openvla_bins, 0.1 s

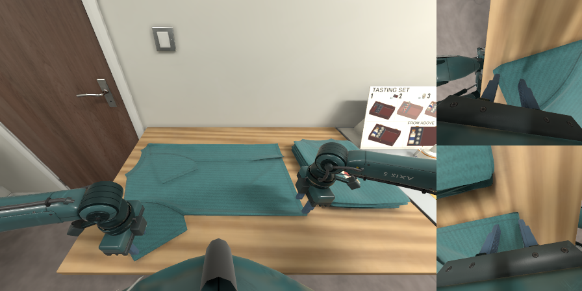R 281 191 519, 1 77 64, 0 64 -77, 40. L -227 268 440, -1 77 64, -1 -64 77, 40. Base. Head 0 40. Camera 526, 0 -77 -64

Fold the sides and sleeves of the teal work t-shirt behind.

128 131 126 128 128 128 93 128 130 130 128 128 128 93 128 128 128 128 128
